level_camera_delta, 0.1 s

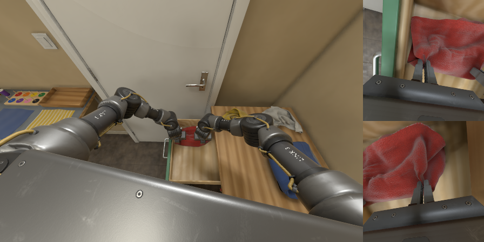R 151 806 378, 13 97 21, 99 -12 -6, 5. L -14 805 384, 13 97 21, 99 -12 -5, 7. Base. Head 12 56. Camera 1534, 0 83 56, 100 0 0

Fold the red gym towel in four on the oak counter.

R500506497499500500495 L500505497499500500501 B500500500 E500499
